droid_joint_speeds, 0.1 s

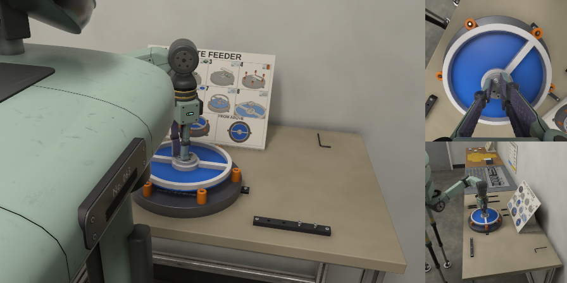R joints -46 102 68 116 69 104 159, 615 -93 102, 0 0 -100, 80 60 0, 16. Torso joints 603. Base. Camera -261 -306 589, 88 14 -45, 17 -98 4

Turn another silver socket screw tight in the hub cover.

[-0.13, 0.28, 0.15, -0.02, -0.17, -0.26, -2.00, 0.87, 0.000, 0.000, 0.000, 0.00]
